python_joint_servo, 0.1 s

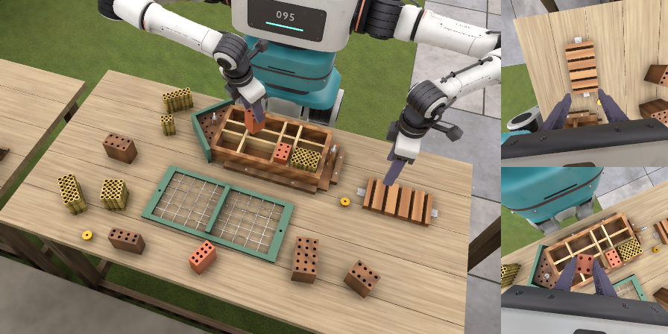R joints 110 26 -100 113 -59 75 -64, 310 -25 167, -23 15 -96, 57 82 0, 37. L joints 115 79 -108 121 97 -94 -49, 360 360 144, 0 0 -100, 100 -1 0, 67. Torso joints 390. Base. Camera 1034 201 1029, -53 -17 -83, -32 95 1
right.servo_j([1.925, 0.453, -1.748, 1.975, -1.030, 1.308, -1.116])
right.gripper.move(0.037)
left.servo_j([2.006, 1.384, -1.880, 2.115, 1.696, -1.632, -0.853])
left.gripper.move(0.067)
torso.move(0.390)
base.move(0.000, 0.000, 0.000)

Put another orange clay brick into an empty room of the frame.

right.servo_j([1.898, 0.261, -1.696, 1.904, -1.011, 1.340, -1.265])
right.gripper.move(0.026)
left.servo_j([2.006, 1.385, -1.880, 2.116, 1.697, -1.632, -0.854])
